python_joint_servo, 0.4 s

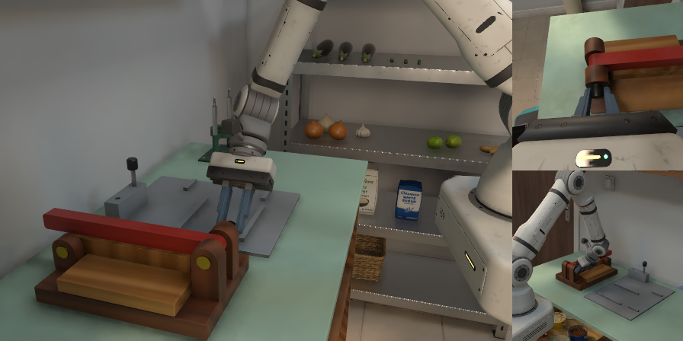R joints 12 39 117 64 46 34, 544 43 108, 13 64 -76, 98 -20 0, 23. Torso joints 502. Base. Camera 434 748 489, 9 -93 -37, -100 -10 1
arm.servo_j([0.215, 0.678, 2.044, 1.115, 0.808, 0.597])
arm.gripper.move(0.023)
torso.move(0.502)
base.move(0.000, 0.000, 0.000)

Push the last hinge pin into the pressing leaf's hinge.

arm.servo_j([0.214, 0.680, 2.043, 1.116, 0.810, 0.596])
arm.gripper.move(0.038)
